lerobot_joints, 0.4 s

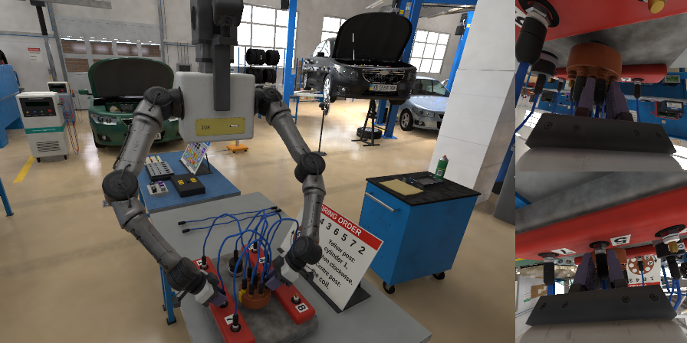R joints 49 28 -95 61 122 -36 -89, 505 -128 121, 0 65 -76, -100 0 0, 23. L joints 55 12 -94 42 121 -57 -102, 536 46 156, -24 -59 -77, 93 -38 0, 22. Torso joints 681. Base. Camera 1182 -300 849, -85 37 -37, 38 92 4
{"right_j1.pos": 49.4, "right_j2.pos": 28.4, "right_j3.pos": -95.3, "right_j4.pos": 60.5, "right_j5.pos": 121.6, "right_j6.pos": -36.0, "right_j7.pos": -89.5, "right_grip.pos": 24, "left_j1.pos": 54.9, "left_j2.pos": 12.3, "left_j3.pos": -94.4, "left_j4.pos": 42.5, "left_j5.pos": 120.7, "left_j6.pos": -56.9, "left_j7.pos": -102.5, "left_grip.pos": 24, "t1.pos": 680.7, "forward.pos": 0.0, "left.pos": 0.0, "turn_left.pos": 0.0}

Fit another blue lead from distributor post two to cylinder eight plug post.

{"right_j1.pos": 51.1, "right_j2.pos": 31.2, "right_j3.pos": -96.1, "right_j4.pos": 64.3, "right_j5.pos": 120.5, "right_j6.pos": -36.3, "right_j7.pos": -86.8, "right_grip.pos": 24, "left_j1.pos": 55.8, "left_j2.pos": 14.1, "left_j3.pos": -93.9, "left_j4.pos": 44.0, "left_j5.pos": 120.5, "left_j6.pos": -58.0, "left_j7.pos": -102.3, "left_grip.pos": 24, "t1.pos": 680.7, "forward.pos": 0.0, "left.pos": -0.2, "turn_left.pos": 0.0}
